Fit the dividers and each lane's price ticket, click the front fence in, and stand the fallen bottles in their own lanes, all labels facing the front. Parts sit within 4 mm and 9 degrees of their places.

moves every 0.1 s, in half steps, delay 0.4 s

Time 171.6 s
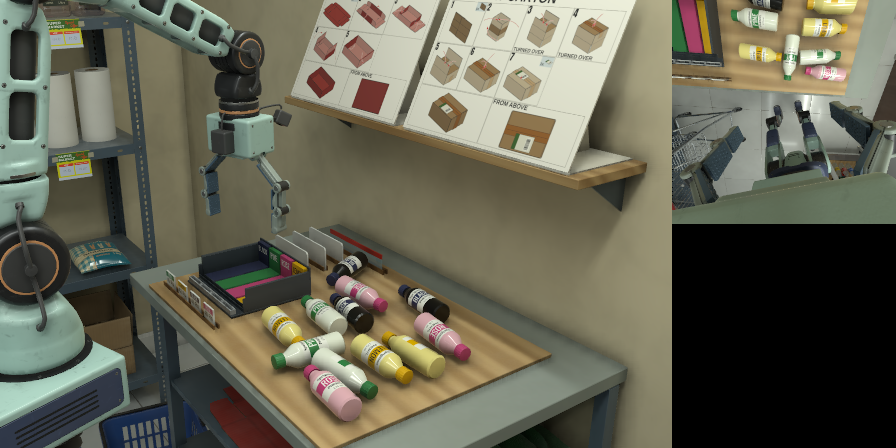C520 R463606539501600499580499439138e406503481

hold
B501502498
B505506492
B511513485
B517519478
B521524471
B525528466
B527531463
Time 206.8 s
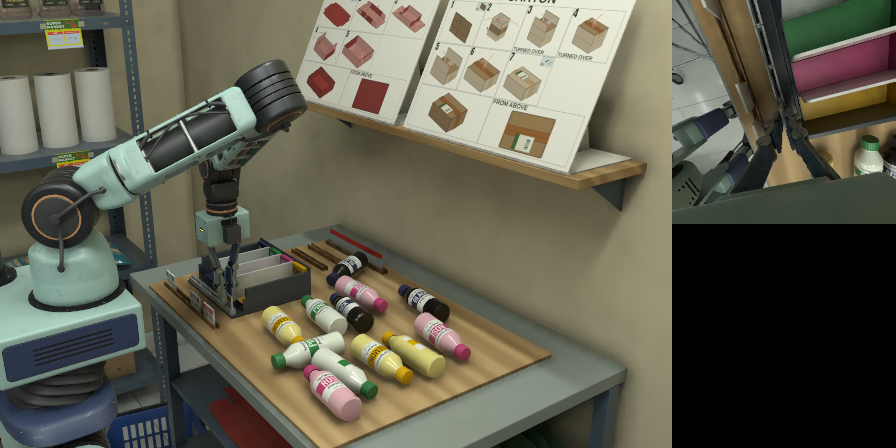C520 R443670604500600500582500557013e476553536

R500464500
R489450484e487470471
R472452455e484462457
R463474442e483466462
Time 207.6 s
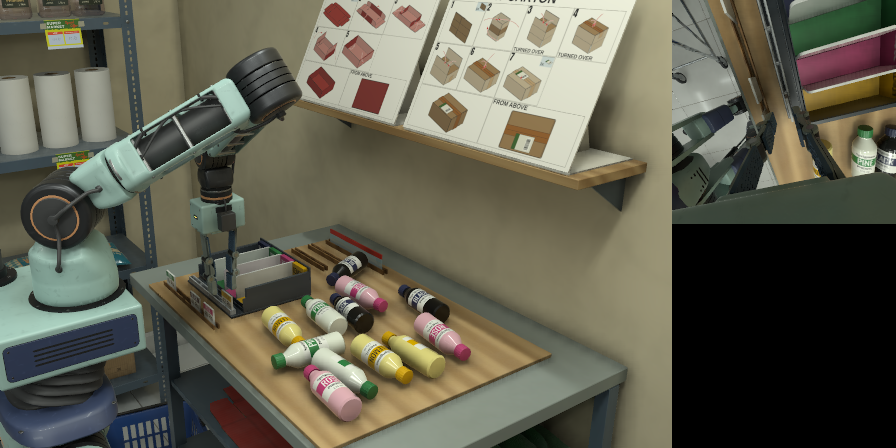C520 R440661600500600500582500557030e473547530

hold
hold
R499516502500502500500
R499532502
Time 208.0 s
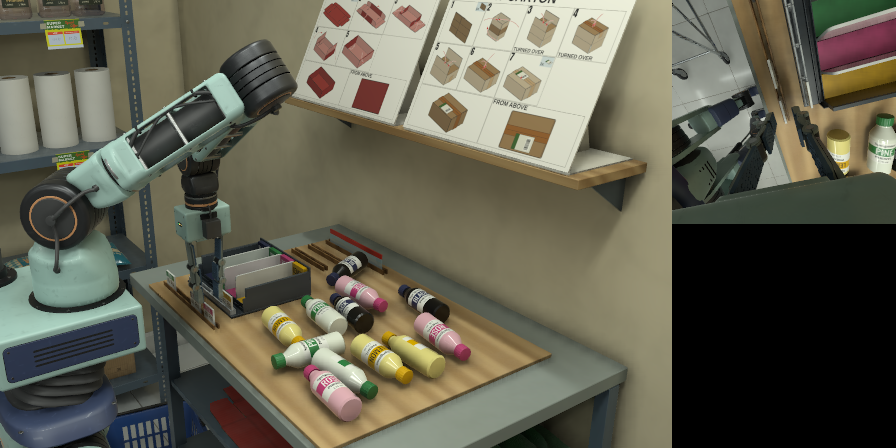C520 R435662592501600500582499557030e472545528

R499538502
R500534500
R500520500
R500508500
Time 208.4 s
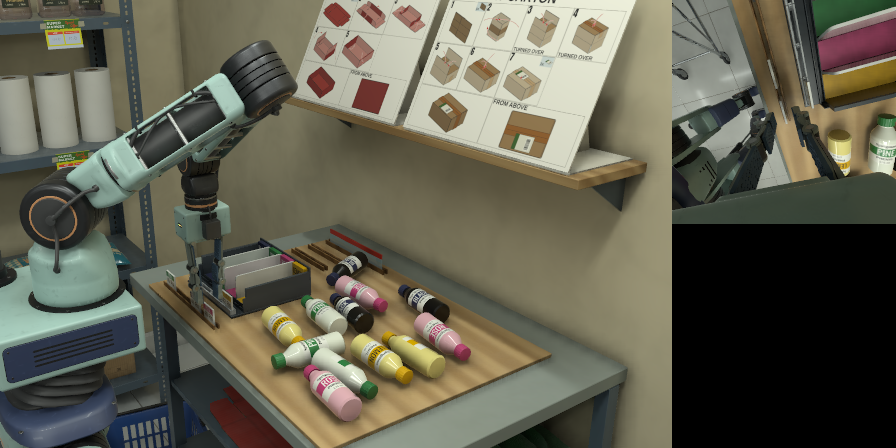C520 R435664592501600500583500557030e472546529

hold
hold
R500498500500500500470
hold
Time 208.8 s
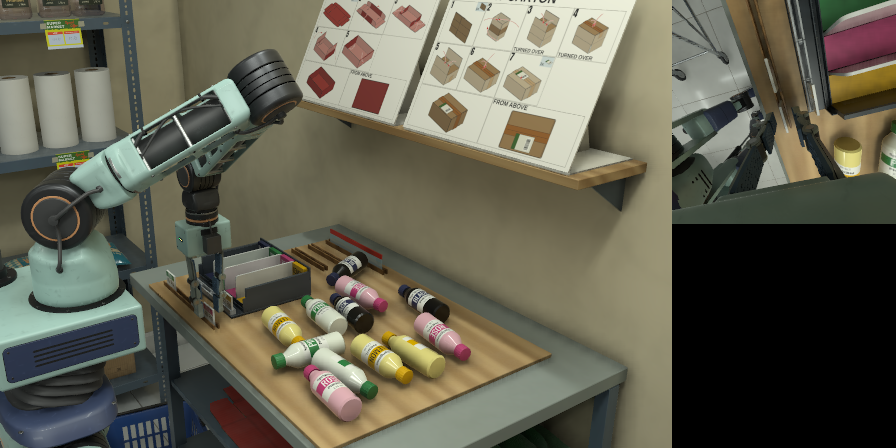C520 R435670592501600500583500556030e474549533

hold
hold
hold
hold
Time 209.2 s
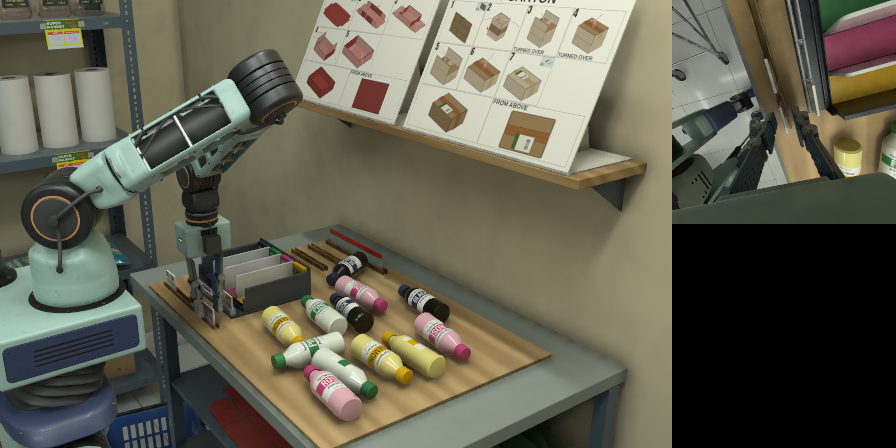C520 R435670592501600500583500556024e474549533

R500498500
R500482500e500496488
R500462504
R499450528
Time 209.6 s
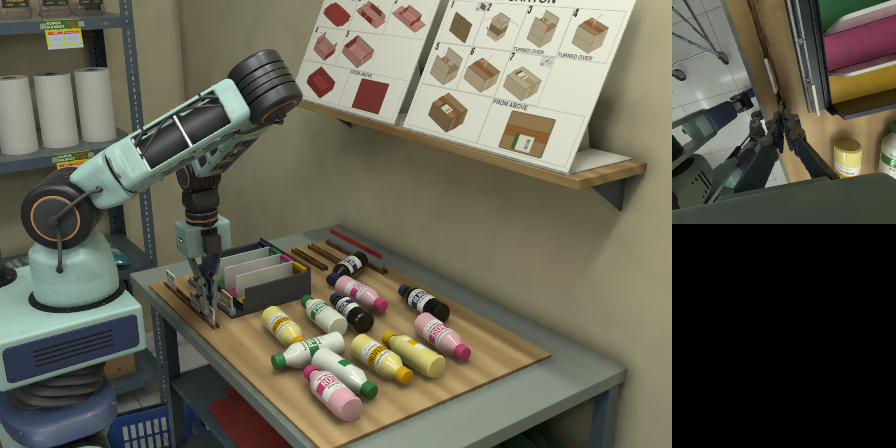C520 R435670592501600500583500556003e474549533

R500450558
R501472583
R500496592500498500500e501528571
R502514574
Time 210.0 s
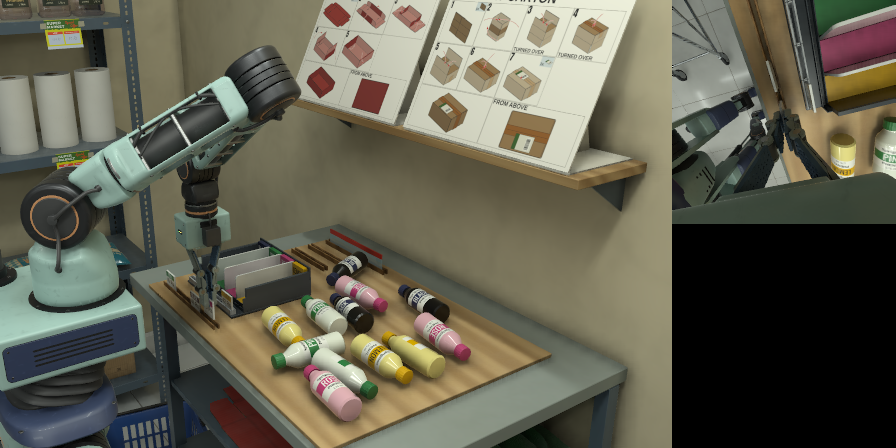C520 R435665593501600500583499556003e473547531

R501520548
R502514520
hold
hold
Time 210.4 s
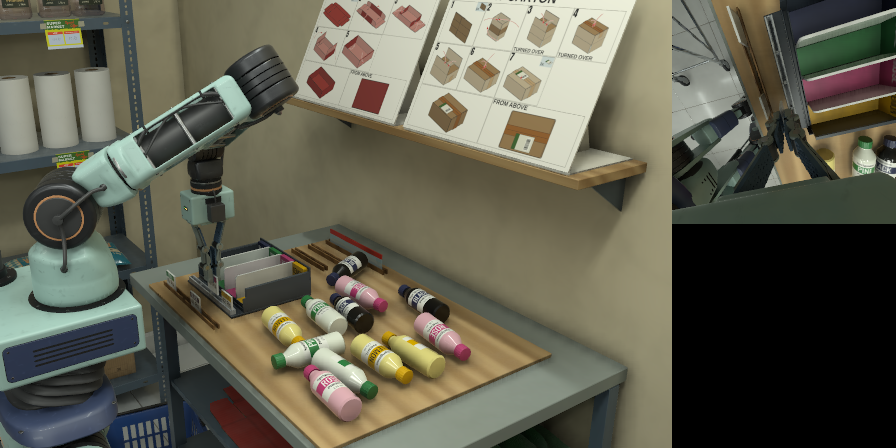C520 R435660611501600499582500557003e472548541

R500500500
R499502502
R499510502
R502518501502500501500
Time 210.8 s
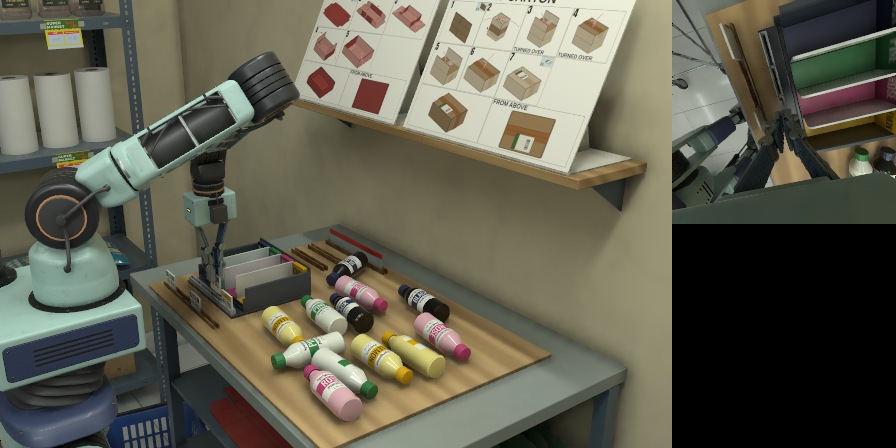C520 R435663615501600500582499557003e472551547

R502522501
R502520501
R500518500
R502516501
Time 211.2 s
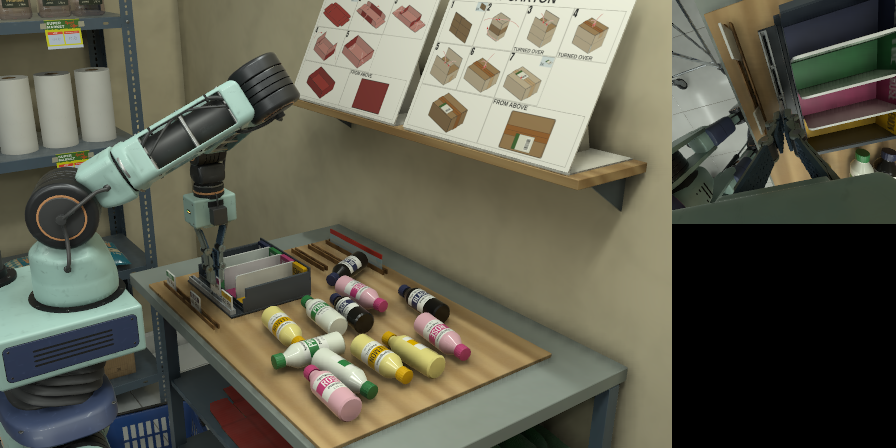C520 R435664615501600500582499557003e472552547

R502510501
hold
hold
R500500500500500500500
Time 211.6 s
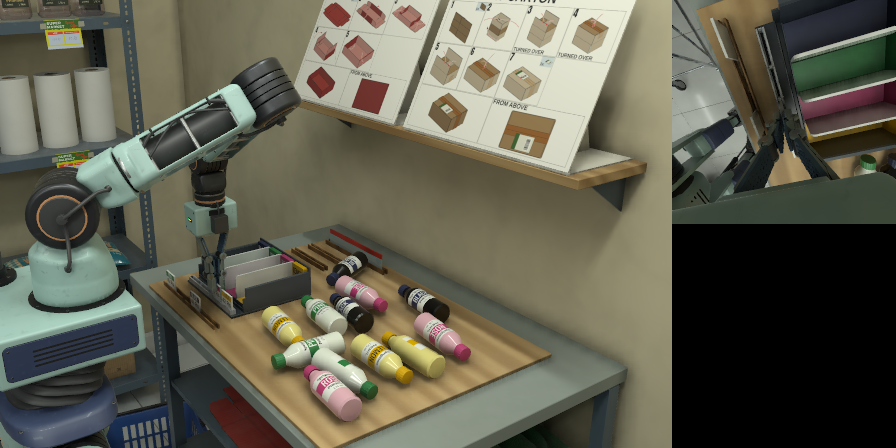C520 R435669615501600500582499557003e472554548

hold
hold
hold
R502500501500500500524
hold
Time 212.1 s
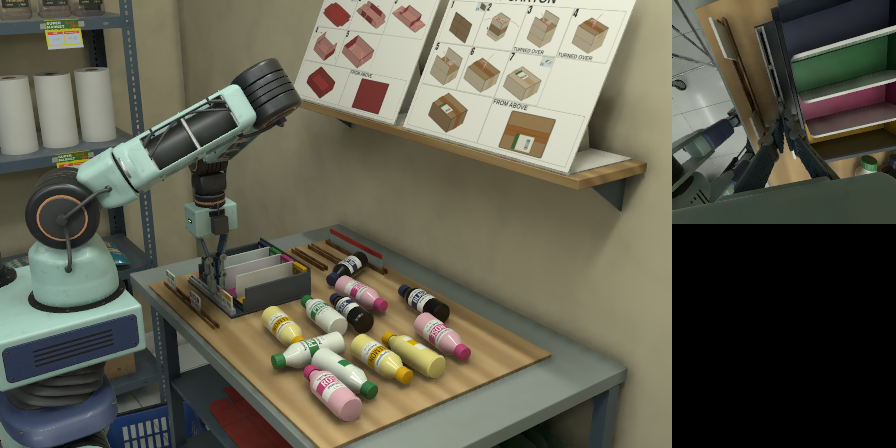C520 R435669615501600500582500557003e472554549

hold
hold
hold
hold
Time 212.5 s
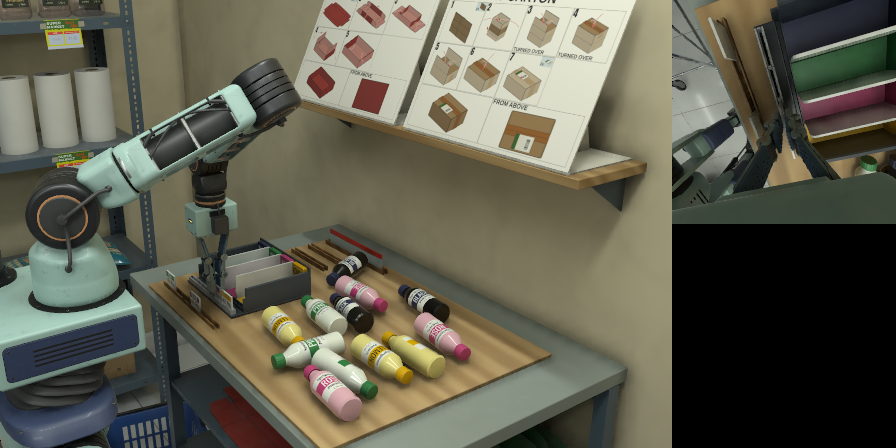C520 R435669615501600500582499557012e472554549

R498492499
R498474499
R491458492
R468452471
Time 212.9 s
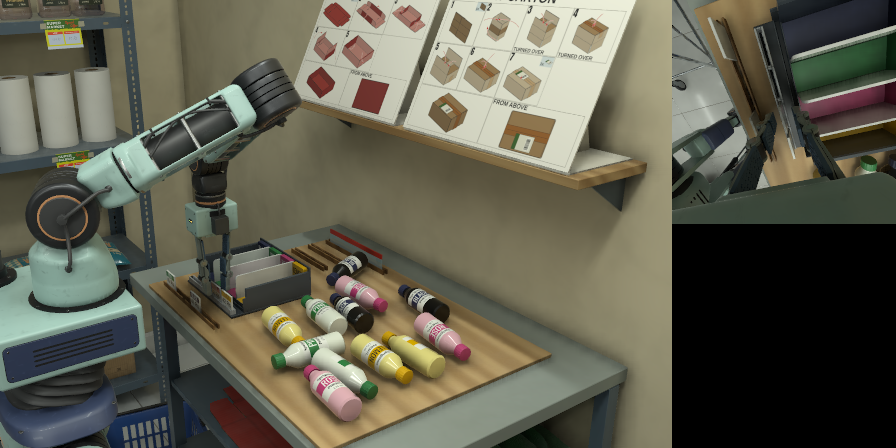C520 R435669615501600500582500557030e472554549

R456466457e490468475
R458498458
R473522472
R486518489
